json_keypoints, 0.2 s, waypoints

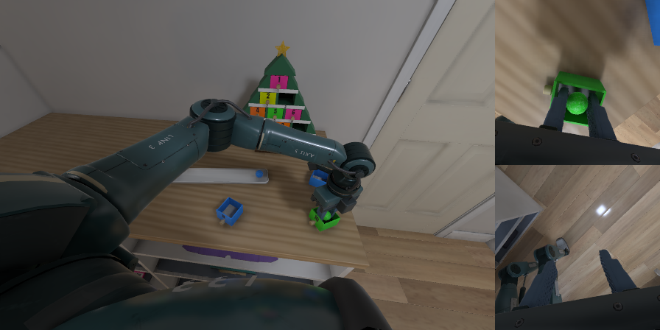R 248 -420 118, -1 0 -100, -26 -97 1, 60. L 457 -39 28, 1 1 -100, 73 -68 0, 27. Base. Head 26 43. Camera 104 36 487, 66 32 -68, 44 -90 0
{"right": {"points": [249.3, -419.7, 237.6, 258.6, -381.5, 117.4, 238.0, -458.6, 117.9]}, "left": {"points": [455.9, -40.1, 147.7, 473.7, -55.2, 27.7, 439.6, -23.6, 27.6]}, "base": [0.0, 0.0, 0.000], "head": [0.452, 0.750]}

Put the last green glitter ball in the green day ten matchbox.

{"right": {"points": [249.6, -419.5, 237.3, 258.9, -381.3, 117.1, 238.3, -458.4, 117.5]}, "left": {"points": [455.6, -40.3, 146.0, 474.5, -56.0, 26.1, 438.2, -23.4, 26.0]}, "base": [0.4, -0.4, 0.001], "head": [0.457, 0.750]}
